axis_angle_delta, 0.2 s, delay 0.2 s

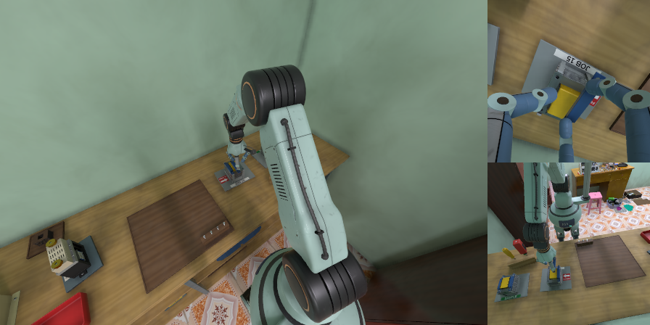R 518 -145 151, -1 -5 -100, 13 99 -5, 47, tips 0 -25 144, 32 13 146, -33 14 146. Base. Camera 34 164 768, 55 -39 -73, -58 -82 0

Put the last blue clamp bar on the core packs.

position: 3.4 -7.7 -2.2; rotation: -0.79 -0.28 -0.55 1.4; gripper: 3.3; thumb: 0.0 0.0 0.0; index: -1.3 -0.2 -0.3; middle: 1.4 -0.3 -0.3
